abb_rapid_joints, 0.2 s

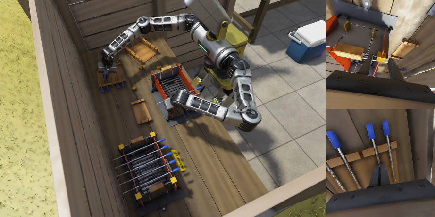R joints 85 35 -98 53 -96 63 -58, 643 -314 23, 31 -5 -95, 94 -16 31, 4. L joints 97 63 -89 113 -62 73 -46, 395 164 170, -3 -53 -85, 100 -5 0, 42. Torso joints 327. Base. Camera 688 748 1096, -22 -51 -83, -90 44 -4
T_ROB_R: MoveAbsJ [85.0,34.7,-97.8,53.4,-96.3,63.2,-58.3], vmax, fine, tool0;
T_ROB_R: g_MoveTo 3.6;
T_ROB_L: MoveAbsJ [96.5,63.4,-88.6,112.8,-62.3,72.6,-45.6], vmax, fine, tool0;
T_ROB_L: g_MoveTo 42.2;
Set_torso [326.7];
Set_base [0.0,0.0,0.0];

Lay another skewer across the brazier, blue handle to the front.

T_ROB_R: MoveAbsJ [88.0,36.5,-97.4,57.0,-96.2,66.4,-57.5], vmax, fine, tool0;
T_ROB_R: g_MoveTo 0.0;
T_ROB_L: MoveAbsJ [98.8,62.9,-86.8,111.4,-60.5,76.1,-44.8], vmax, fine, tool0;
